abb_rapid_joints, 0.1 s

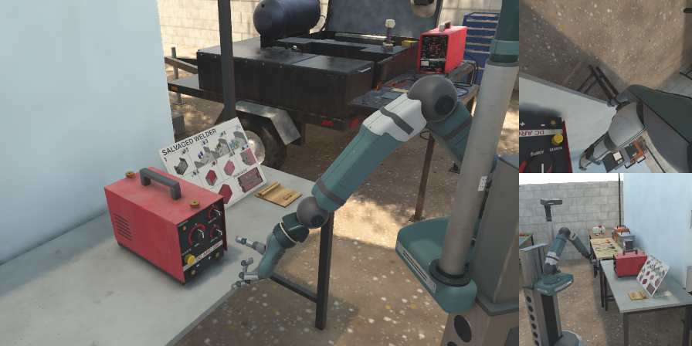R joints -88 31 110 -10 -119, 120 637 157, 56 77 -30, -69 23 -68, 71, tips 15 -12 123, 15 104 124, 6 44 75. Torso joints 568. Base. Camera -670 732 816, 87 -17 -46, -20 -98 -2
MoveAbsJ [-88.0,31.4,109.7,-10.4,-118.8], vmax, fine, tool0;
g_MoveTo 71.2;
Set_thumb [15.2,-12.1,123.0];
Set_index [14.8,104.1,124.2];
Set_middle [6.5,43.9,74.8];
Set_torso [567.8];
Set_base [0.0,0.0,0.0];

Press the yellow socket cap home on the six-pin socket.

Stop;
